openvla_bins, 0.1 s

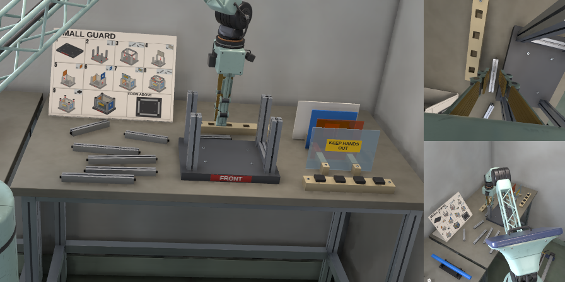R 28 -80 1985, -11 90 42, 15 44 -89, 30. Base. Camera 888, 9 -89 -44

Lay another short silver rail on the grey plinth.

128 131 130 128 128 128 43 128 128 128
